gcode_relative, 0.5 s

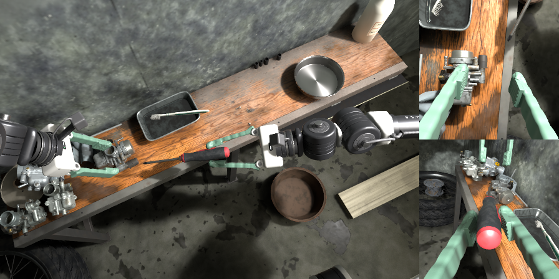R 638 29 127, 36 91 -20, 89 -27 37, 27. L 736 272 144, -1 -40 -91, -100 7 -2, 58. Camera 421 102 805, 35 -11 -93, -42 -91 -5

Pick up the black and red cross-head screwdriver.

T1 G91 G1 X0.0 Y0.0 Z0.0 A0.0 B0.0 C0.0 S0.3
T2 G91 G1 X38.4 Y64.0 Z-21.2 A2.9 B0.9 C5.8 S58.1
